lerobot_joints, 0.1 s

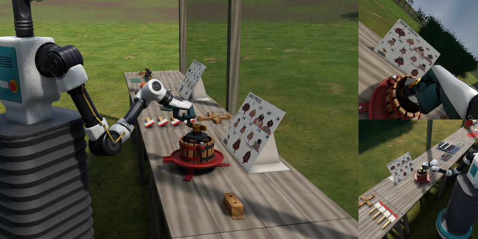R joints 10 15 112 -22 -84 43, 469 -397 202, 18 -19 -97, 67 -69 26, 0, tips 21 44 80, 17 47 124, 6 44 75, -10 40 66, -22 39 59. Torso joints 438. Base. Camera -885 -1267 684, 80 54 -28, 56 -83 -1
{"j1.pos": 9.7, "j2.pos": 15.2, "j3.pos": 111.9, "j4.pos": -21.7, "j5.pos": -84.2, "j6.pos": 43.3, "grip.pos": 0, "thumb_x.pos": 20.9, "thumb_y.pos": 44.3, "thumb_z.pos": 80.2, "index_x.pos": 17.4, "index_y.pos": 46.9, "index_z.pos": 124.0, "middle_x.pos": 6.2, "middle_y.pos": 43.7, "middle_z.pos": 74.5, "ring_x.pos": -10.0, "ring_y.pos": 39.8, "ring_z.pos": 65.8, "little_x.pos": -22.2, "little_y.pos": 38.7, "little_z.pos": 59.3, "t1.pos": 438.2, "forward.pos": 0.0, "left.pos": 0.0, "turn_left.pos": 0.0}

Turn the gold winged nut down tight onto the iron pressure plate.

{"j1.pos": 14.9, "j2.pos": 15.5, "j3.pos": 104.3, "j4.pos": -20.8, "j5.pos": -81.4, "j6.pos": 43.1, "grip.pos": 0, "thumb_x.pos": 20.8, "thumb_y.pos": 44.4, "thumb_z.pos": 80.0, "index_x.pos": 17.7, "index_y.pos": 44.6, "index_z.pos": 123.3, "middle_x.pos": 6.1, "middle_y.pos": 43.4, "middle_z.pos": 74.5, "ring_x.pos": -10.0, "ring_y.pos": 39.7, "ring_z.pos": 66.5, "little_x.pos": -22.2, "little_y.pos": 38.7, "little_z.pos": 59.2, "t1.pos": 438.2, "forward.pos": 0.1, "left.pos": -0.1, "turn_left.pos": 0.0}
